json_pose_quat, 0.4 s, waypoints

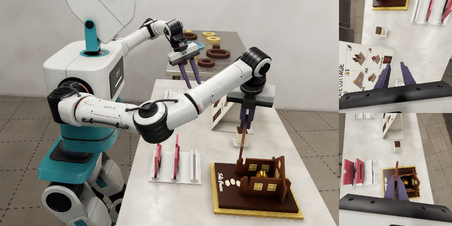R 593 -153 253, 9 38 -92, 98 -21 0, 8. L 427 240 219, 38 0 -93, -86 -36 -35, 36. Base. Camera 404 -1013 736, -6 88 -47, 100 8 2
{"right": {"position": [0.593, -0.153, 0.253], "rotation": [0.124, -0.763, -0.614, -0.158], "gripper": 0.008}, "left": {"position": [0.427, 0.240, 0.219], "rotation": [0.107, -0.809, 0.555, -0.158], "gripper": 0.036}, "base": [0.000, 0.000, 0.000]}

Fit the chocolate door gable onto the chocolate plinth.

{"right": {"position": [0.614, -0.173, 0.226], "rotation": [0.136, -0.705, -0.681, -0.145], "gripper": 0.000}}
